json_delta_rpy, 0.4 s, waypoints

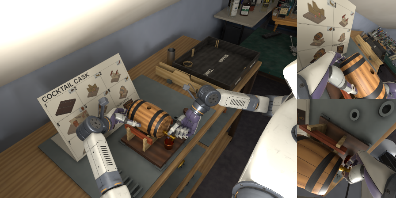R 439 -86 919, 21 96 -19, 7 -21 -97, 2, tips 15 34 123, 16 58 125, 7 45 63, -10 43 56, -22 42 51. L 591 -35 958, -54 -73 -42, -84 47 26, 96, tips 15 12 123, 21 -98 126, 4 -107 125, -13 -107 122, -28 -104 102. Camera 118 442 1653, 48 -58 -66, -77 -63 0

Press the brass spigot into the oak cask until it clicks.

{"right": {"position": {"x": 3.5, "y": 0.1, "z": 1.0}, "rotation": {"roll": -0.1, "pitch": -0.7, "yaw": 0.0}, "grip": 0.00, "thumb": {"thumb_x": 6.1, "thumb_y": 30.0, "thumb_z": -14.0}, "index": {"index_x": 6.0, "index_y": -28.7, "index_z": -15.1}, "middle": {"middle_x": 0.0, "middle_y": 0.1, "middle_z": 0.0}, "ring": {"ring_x": -0.9, "ring_y": -0.1, "ring_z": 0.1}, "little": {"little_x": 0.4, "little_y": 0.0, "little_z": 0.0}}, "left": {"position": {"x": -0.9, "y": -0.2, "z": -0.1}, "rotation": {"roll": 0.0, "pitch": 0.1, "yaw": -0.1}, "thumb": {"thumb_x": 0.0, "thumb_y": -0.4, "thumb_z": 0.1}, "index": {"index_x": -0.3, "index_y": 5.3, "index_z": 1.1}, "middle": {"middle_x": 0.0, "middle_y": 0.4, "middle_z": -0.2}, "ring": {"ring_x": 0.1, "ring_y": 0.5, "ring_z": -0.1}, "little": {"little_x": 0.1, "little_y": 0.2, "little_z": 0.7}}}
